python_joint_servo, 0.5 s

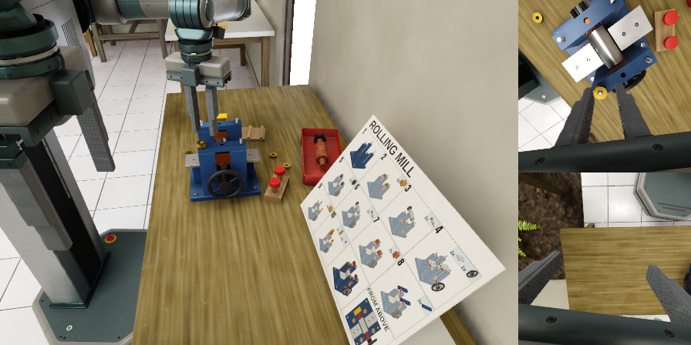R joints 12 110 6 125 -64 93 -145, 368 -478 1139, 0 0 -100, 0 100 0, 128. L joints 90 4 -81 108 93 -98 -3, 453 -99 1013, 0 0 -100, 96 -29 0, 33. Torso joints 701. Base. Camera 593 -789 1424, -1 79 -62, 100 2 0
right.servo_j([0.201, 1.912, 0.109, 2.182, -1.115, 1.627, -2.535])
right.gripper.move(0.128)
left.servo_j([1.573, 0.065, -1.414, 1.878, 1.619, -1.717, -0.049])
left.gripper.move(0.033)
torso.move(0.701)
base.move(0.000, 0.000, 0.000)

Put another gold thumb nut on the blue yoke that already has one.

right.servo_j([0.203, 1.911, 0.108, 2.180, -1.115, 1.628, -2.536])
left.servo_j([1.593, 0.214, -1.517, 1.699, 1.595, -1.630, 0.655])
